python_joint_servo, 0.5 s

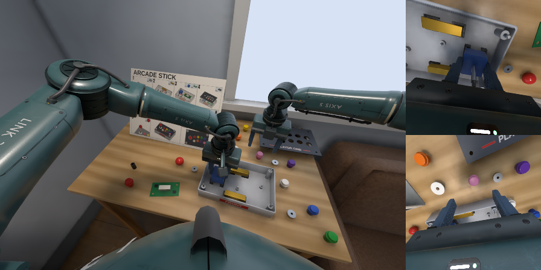R joints 94 42 -105 92 -88 77 70, 498 -209 92, 0 0 -100, -35 -94 0, 77. L joints 96 2 -115 90 -83 66 -112, 407 -47 52, 0 0 -100, 28 96 0, 43. Torso joints 362. Base. Camera 111 2 514, 72 2 -69, 3 -100 0
right.servo_j([1.632, 0.728, -1.837, 1.611, -1.533, 1.343, 1.225])
right.gripper.move(0.077)
left.servo_j([1.676, 0.043, -2.003, 1.562, -1.452, 1.148, -1.957])
left.gripper.move(0.043)
torso.move(0.362)
base.move(0.000, 0.000, 0.000)

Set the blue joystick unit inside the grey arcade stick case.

left.servo_j([1.684, 0.017, -2.016, 1.559, -1.466, 1.165, -1.930])
left.gripper.move(0.035)
